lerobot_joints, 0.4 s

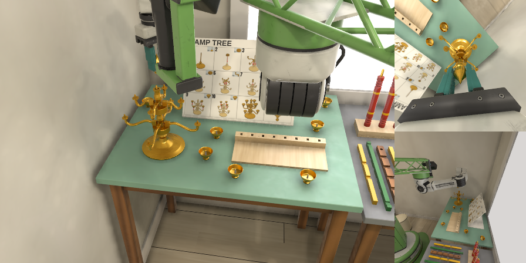R joints 38 102 -84 96 -77 94 -135, 783 99 321, -1 0 -100, -23 97 0, 29. Torso joints 412. Base. Camera -120 425 765, 73 -36 -59, -47 -88 -4
{"j1.pos": 38.4, "j2.pos": 101.8, "j3.pos": -84.3, "j4.pos": 95.9, "j5.pos": -77.2, "j6.pos": 94.3, "j7.pos": -134.8, "grip.pos": 31, "t1.pos": 411.7, "forward.pos": 0.0, "left.pos": 0.0, "turn_left.pos": 0.0}

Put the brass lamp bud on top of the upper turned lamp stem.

{"j1.pos": 35.2, "j2.pos": 98.5, "j3.pos": -86.4, "j4.pos": 90.8, "j5.pos": -81.3, "j6.pos": 93.6, "j7.pos": -155.6, "grip.pos": 0, "t1.pos": 411.8, "forward.pos": 0.0, "left.pos": 0.0, "turn_left.pos": 0.0}
